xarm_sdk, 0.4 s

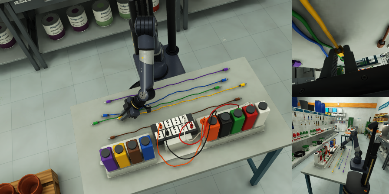R 379 -283 29, -2 -70 -71, 100 -3 -1, 15. Base. Camera 1222 -237 1443, -55 7 -83, 27 96 -10
arm.set_servo_cartesian([378.7, -282.5, 29.2, -179.3, 44.8, 88.9])
arm.set_gripper_position(117)
base.move(0.0, 0.0, 0.0)

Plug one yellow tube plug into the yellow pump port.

arm.set_servo_cartesian([389.2, -282.6, 77.6, -188.9, 35.2, 74.6])
arm.set_gripper_position(1)
